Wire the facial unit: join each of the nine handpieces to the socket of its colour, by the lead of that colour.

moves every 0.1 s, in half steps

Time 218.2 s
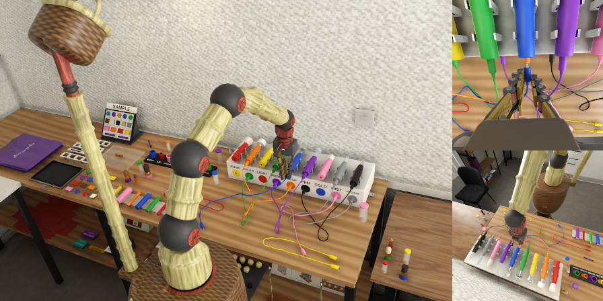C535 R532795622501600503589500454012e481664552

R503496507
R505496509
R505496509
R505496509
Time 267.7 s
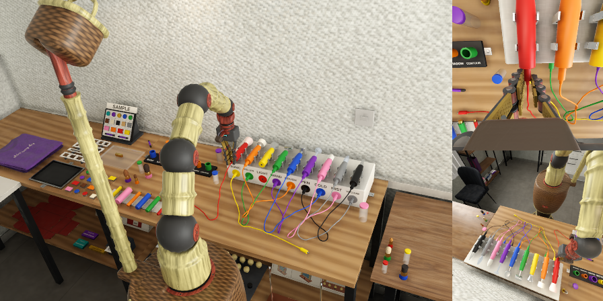C535 R474795658501600501589500455013e453670572

hold
R508488516
hold
hold
R501492502504500500500
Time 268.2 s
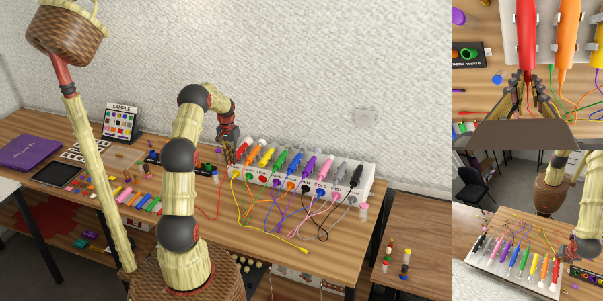C535 R475795658501600501589500455012e454671572

R496494489503500501500
R494494485500500500500
hold
R495494487
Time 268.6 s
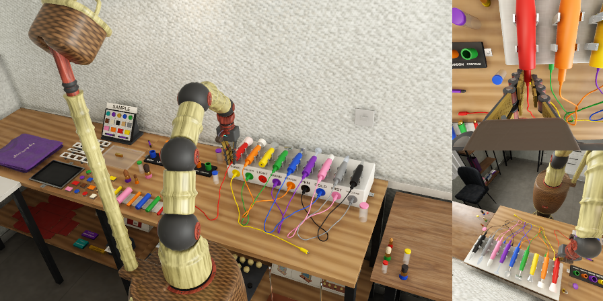C535 R475795658501600502589500455012e453669570

hold
hold
R500494494500500500500
hold
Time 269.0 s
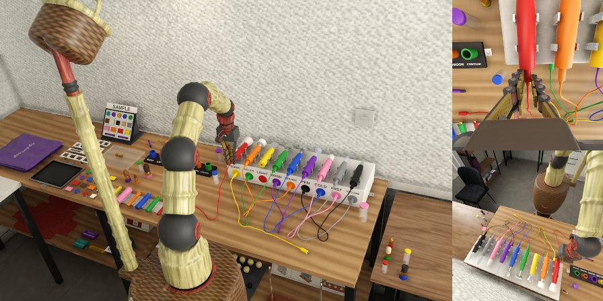C535 R474795658501600502589500455012e453668570

hold
hold
R501496497500500500500
hold
hold
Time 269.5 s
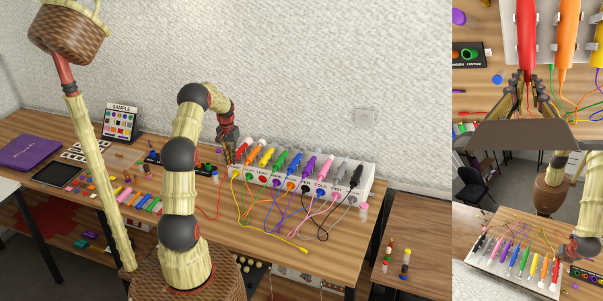C535 R474795658501600502589500455012e453669570

hold
R501496497500500500510
hold
hold
hold
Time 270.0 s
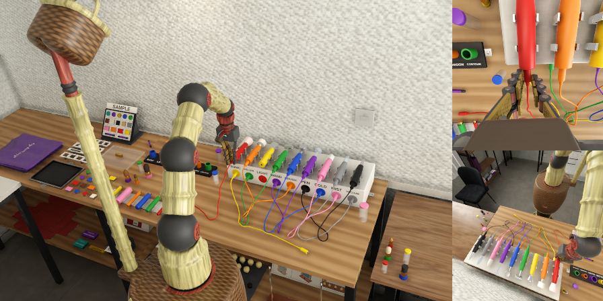C535 R475795658501600502589500455017e453669571

hold
hold
R498492494
R485478484499500503500
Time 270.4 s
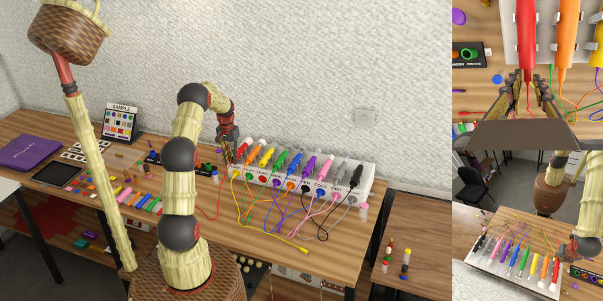C535 R474795658501600502589500455022e453669570

R465462475499498503500
R427462472498488501500
R396472473500476500500
R379486475498454501500
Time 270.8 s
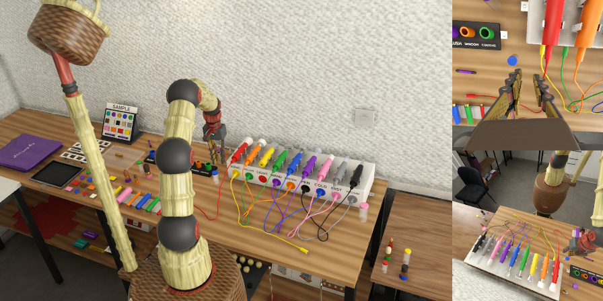C535 R457788653500600502594500466022e446662565

R378492478498434501500
R385494480498424501500
R391494479499420503500
R396494480499420503500
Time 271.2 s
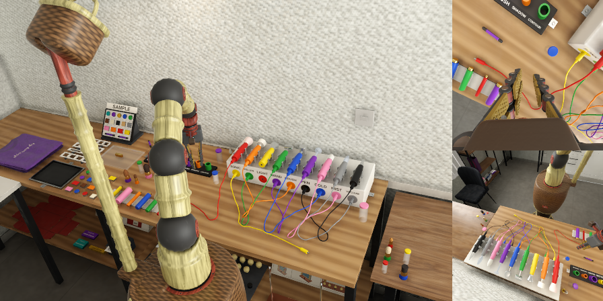C535 R433788649500600500598500521022e435659563

R398494479499420503500
R396492480499420503500
R391496479499420503500
R387508479499426503500
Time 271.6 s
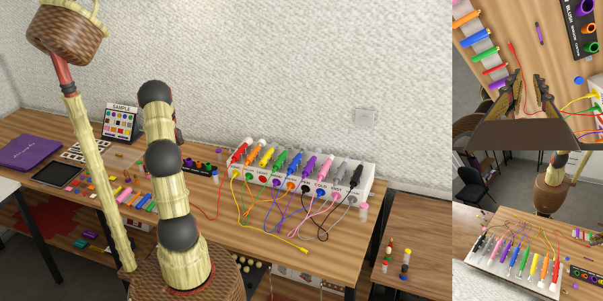C535 R410788646500600500570500571022e424658561

R394518480501434502500
R421526485501452502500
R453526488501472502500
R480518493499488503500
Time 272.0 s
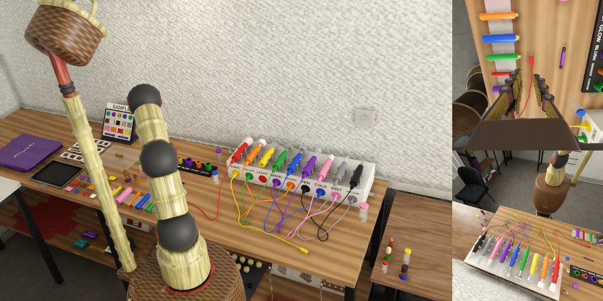C535 R395794643500600499546500589022e416661562

hold
hold
hold
hold
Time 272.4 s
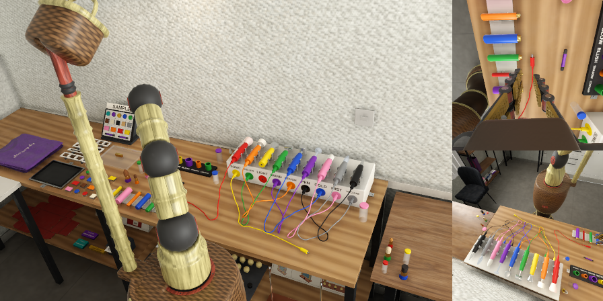C535 R395794644499600499545501589022e416662562

R501500497
R504514500
R506532504
R509558507502500499500
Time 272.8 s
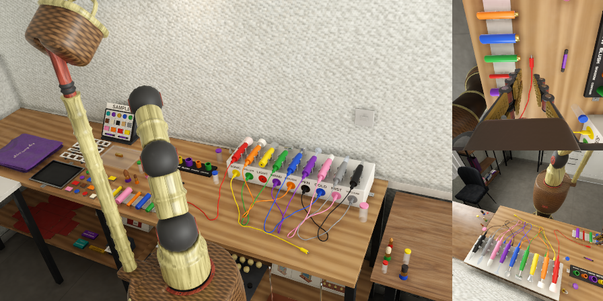C535 R395799645499600499545501589022e415664564

R509576507
R508582505
R506576504
R504564500
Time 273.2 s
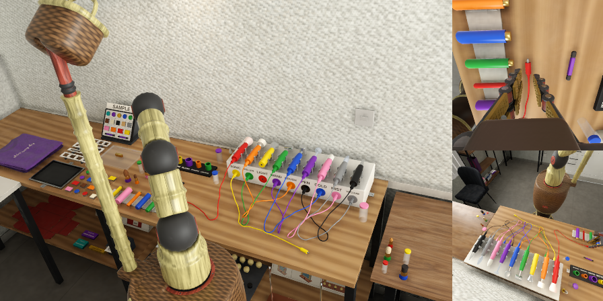C535 R397816646500600499545501589022e414674572

R502550499
R501536497
R500526496
R501510497
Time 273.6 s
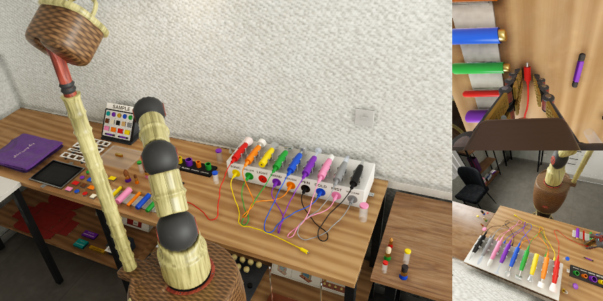C535 R397824646500600500545501589022e414679575

hold
R501496497
R501496497502500499478
hold
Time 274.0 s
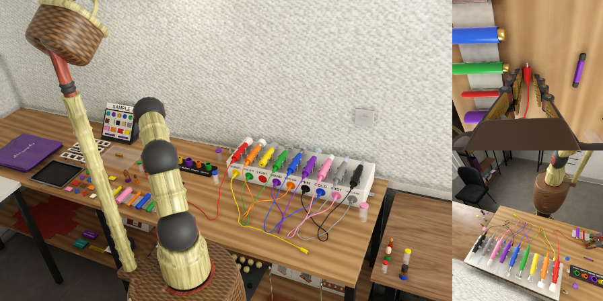C535 R397824647500600500545500589022e414680575

hold
hold
hold
hold
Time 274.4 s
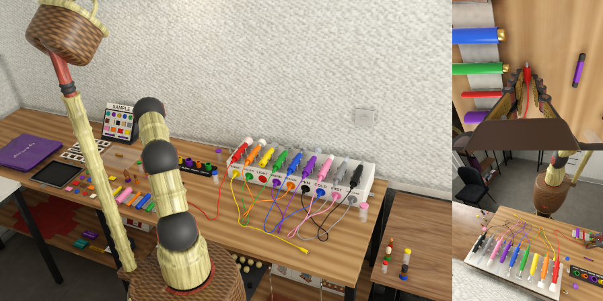C535 R397824647500600500545500589013e414680575

hold
hold
hold
hold
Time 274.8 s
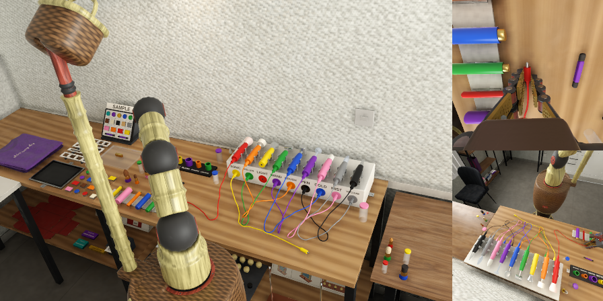C535 R397824647500600500545500589012e414680575

hold
hold
R500474496
R505448496500502500500
R515410494501510502500
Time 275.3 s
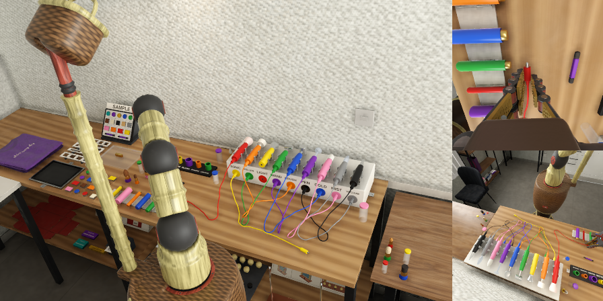C535 R398818646500600501546499589012e414676573

R528388489500520500500
R541376484500532500500
R557382480498542501500
R583406477498550501500
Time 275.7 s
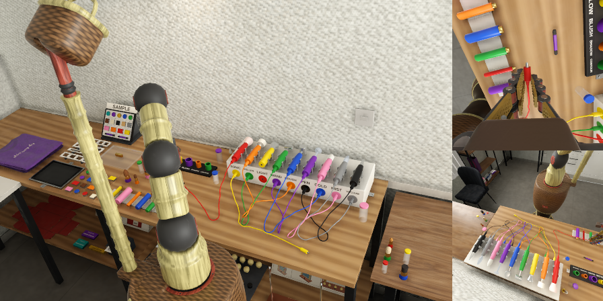C535 R407794643499600502567499574012e421661562

R609432471497556499500
R625460467497562499500
R631476467499566498500
R632492465499566498500
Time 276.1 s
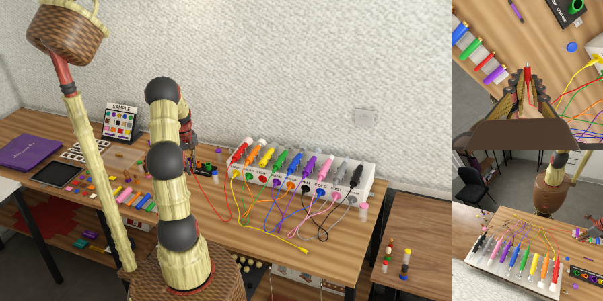C535 R433787637499600501593500538012e432653554

R632498465499566498500
R631504467499566498500
R632510471499566498500
R632518475499562498500
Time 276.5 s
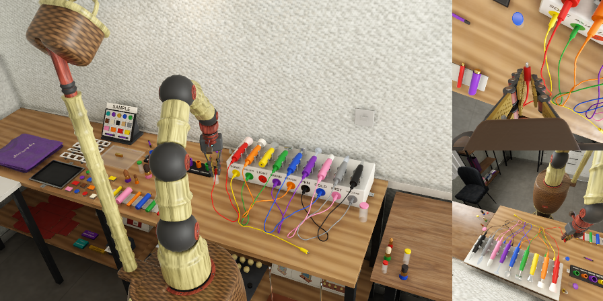C535 R460789630499600501600501492012e444652551

R632528482499556498500
R627544490501550497500
R619560497501542497500
R606572509501528497500
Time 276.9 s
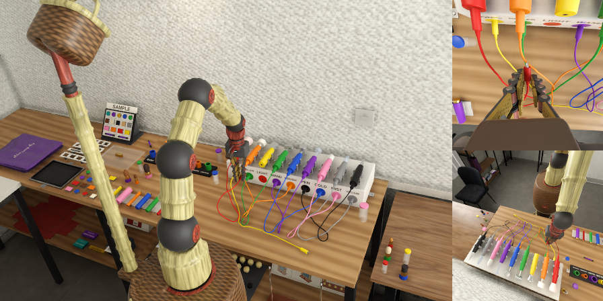C535 R486799629499600501591501459012e457658555

R593578518501516497500
R573574523
R557560525501502497500
R539542524
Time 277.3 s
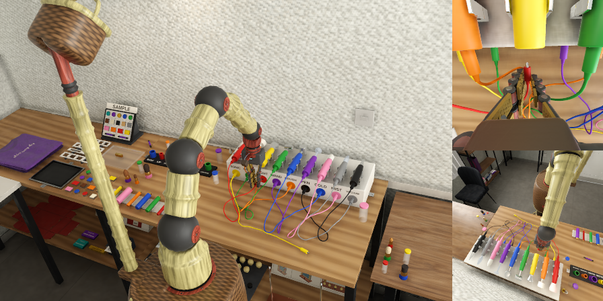C535 R500813635500600501589501455012e467670564

R522528519
R511514511
R505504502
hold
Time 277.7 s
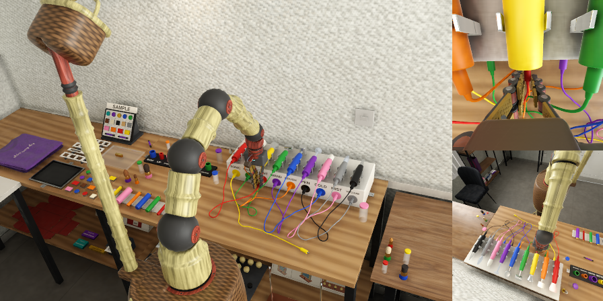C535 R502816637500600502589500455012e469674567

hold
hold
hold
R503498501
R505498507
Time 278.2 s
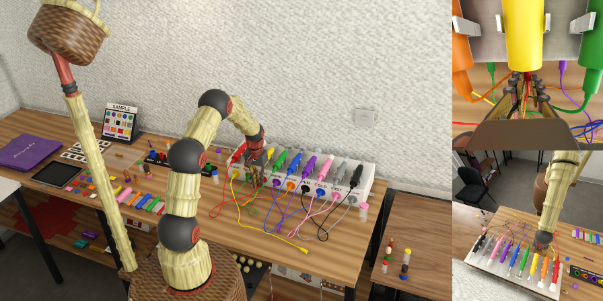C535 R502816637500600502589500455012e470674567

R505498509
R505498509
R507500508
R507500508
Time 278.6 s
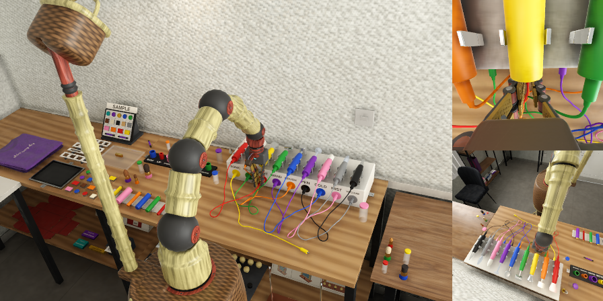C535 R503816640500600502589500455012e470676568

R507498508
R507496508
R507494508502500499500
R509494512504500499500
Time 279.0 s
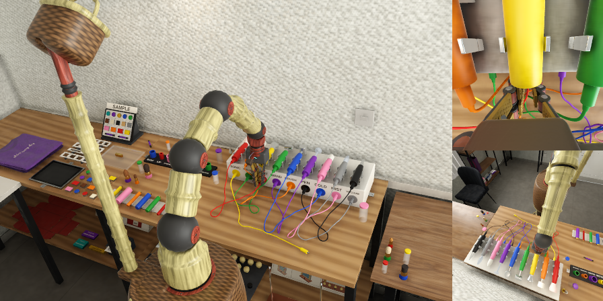C535 R504816640500600501589501455012e471677569

R510494515
R511494517505502496500
R512494519
R512494521
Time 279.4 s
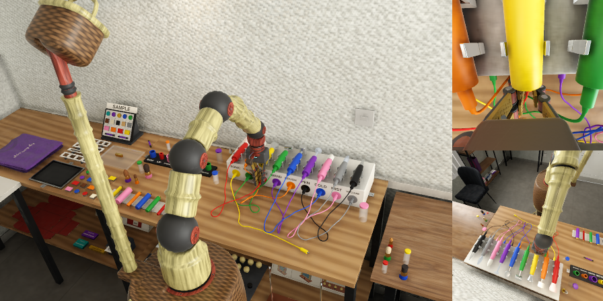C535 R504816642501600501589500455012e471678569

R516492524506500498500
R513492518
R512492519507500497500
hold
R511492517
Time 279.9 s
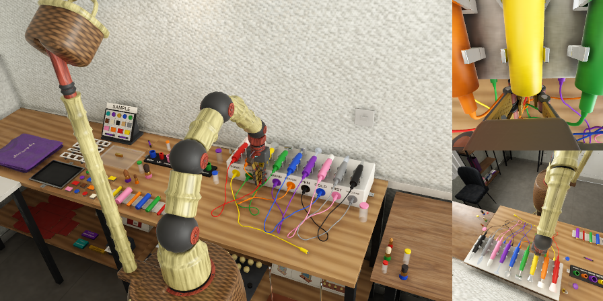C535 R505816642500600501589501455012e471679570

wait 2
R503496503504500499500
R499498492502500499500
R498498490500500500500
R498498490
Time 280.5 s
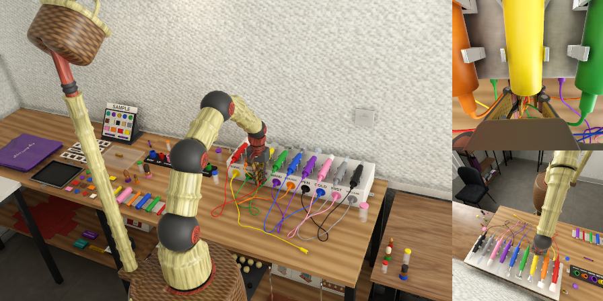C535 R505816642500600502589501455012e471677569

hold
hold
R500494494500500500500
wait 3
R500494494500500500510
hold
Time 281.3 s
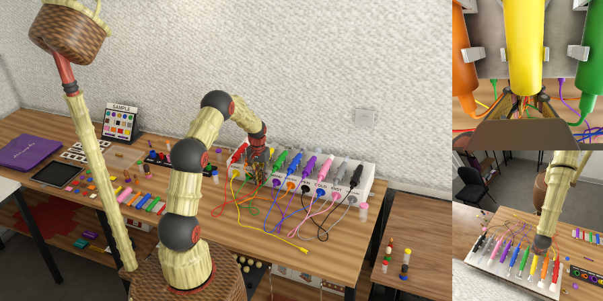C535 R505816642500600502590501456012e471677569

hold
hold
hold
hold
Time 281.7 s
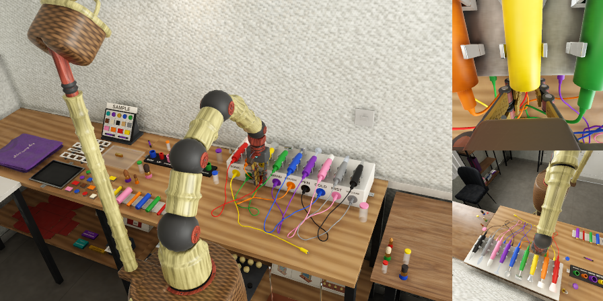C535 R505815642500600502589501455022e471677569

R499492498
R495474491
R492448484
R494424483
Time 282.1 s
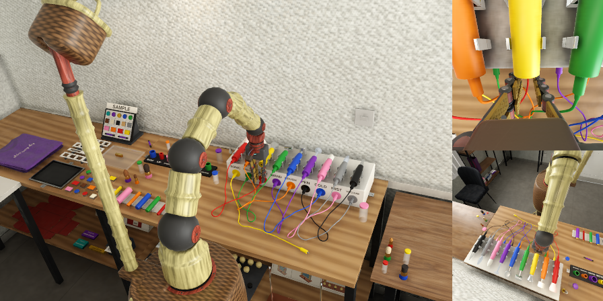C535 R503809640500600502590501455022e469673566

R494410485
R494406485498502501500
R494414485
R494428483498500501500
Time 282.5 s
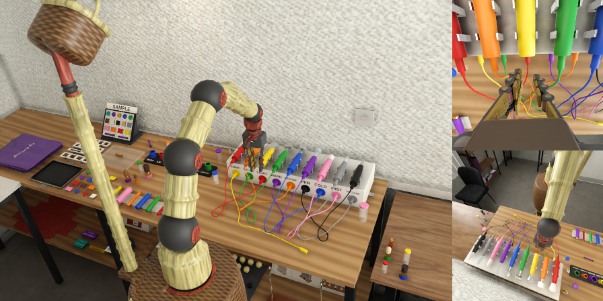C535 R502791637500600502589501455022e466662559

R494450485
R496472491
hold
hold
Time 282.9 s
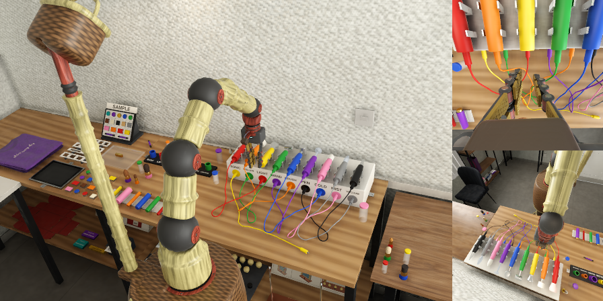C535 R501786636500600501589500455023e464658556

hold
R509496477
R517496455
R532496426500506500500
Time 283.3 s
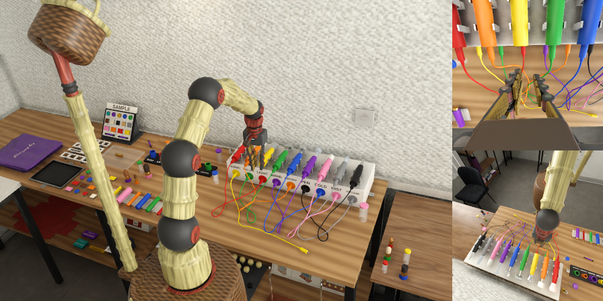C535 R503786630500600501589500455022e465657553

R538498404500516500500
R546498390500536500500
R546498386498556501500
R545500389498568501500
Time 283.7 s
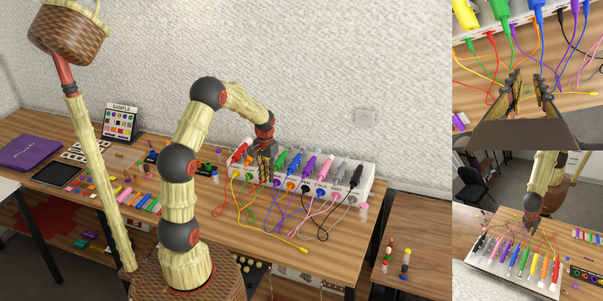C535 R513787608500600502572501430022e467651541

R542500396498574501500
R539500401498576501500
R537498407497576499500
R536498409497576499500
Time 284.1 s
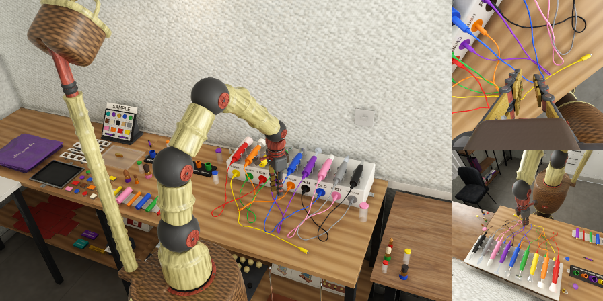C535 R521787587500600502525501403022e469647530

R537498411498576501500
R537498411498576501500
R537500407496576501500
R538500404497574499500
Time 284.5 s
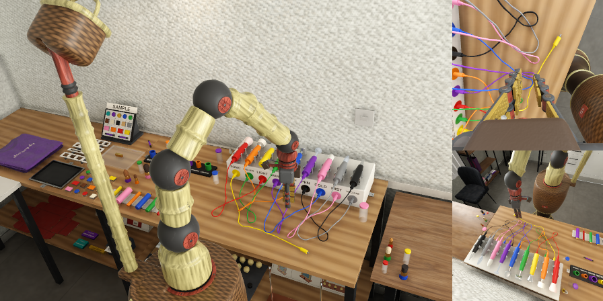C535 R529788568499600501470501405022e471645522

R539502400497574499500
R538510398497568499500
R538520402497560499500
R530530427497544499500
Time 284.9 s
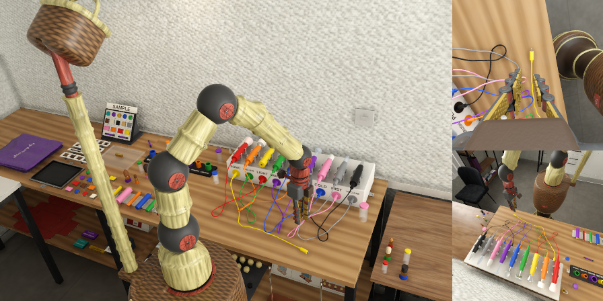C535 R537791548500600501430501429022e475644513

R519530454497526499500
R506518481497512499500
R500504494
hold
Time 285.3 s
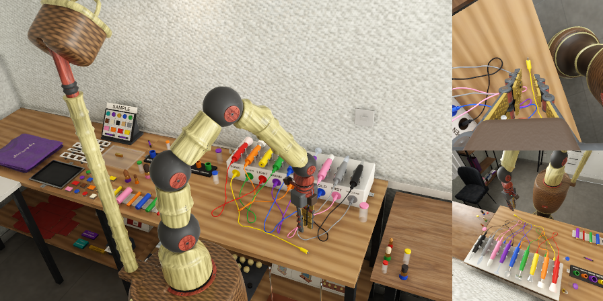C535 R538795544500600500424500435022e478646512

hold
hold
hold
R497498503
hold
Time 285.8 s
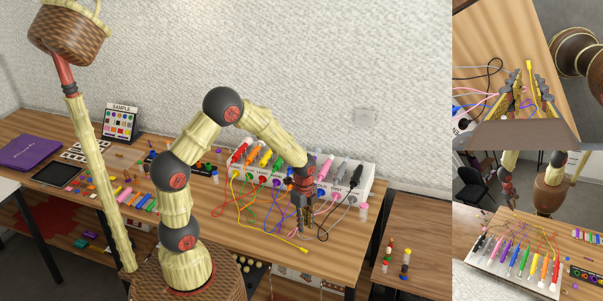C535 R538795544500600500424500435022e478646513

hold
hold
R496512500500496500500
R492532501500494500500
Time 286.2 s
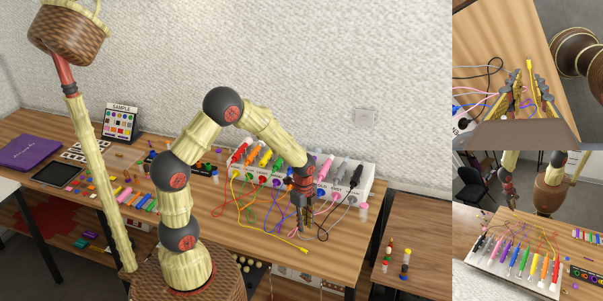C535 R538796544500600500425500434022e479647513

R488560502501488502500
R488574502500484500500
R489580500500488500500
R492572501
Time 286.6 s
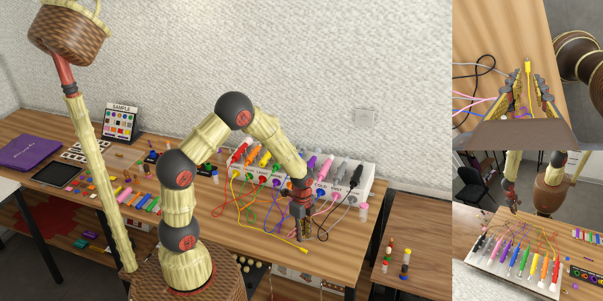C535 R537811545499600499431499428022e487654518

R494562500502498499500
R496548500
R497536499
R497524499
